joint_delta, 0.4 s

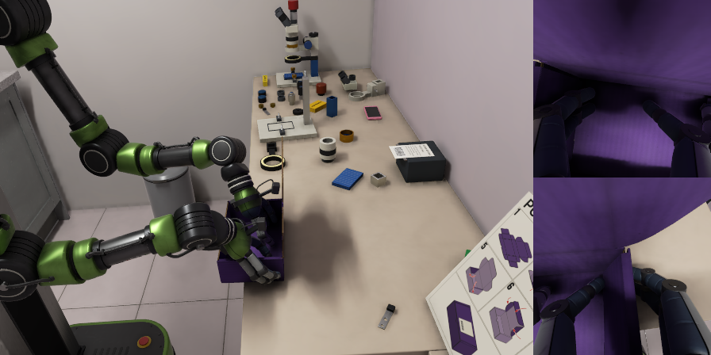R joints -9 4 95 33 -62 82, 619 -105 787, 60 -9 -80, -6 -100 7, 30, tips 0 -32 146, 12 15 147, -12 14 147. L joints -15 14 86 32 -72 94, 621 42 781, 39 5 -92, 0 -100 -5, 65, tips 0 37 144, 12 -45 147, -12 -45 146. Torso joints 582. Base. Camera 647 -809 1482, -2 85 -53, 100 -2 -8

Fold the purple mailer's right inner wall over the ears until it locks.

R502499498505505495470t500529489i500479489m500479489 L499499484500509495509t500508501i500500500m500499501 T499 B500500500
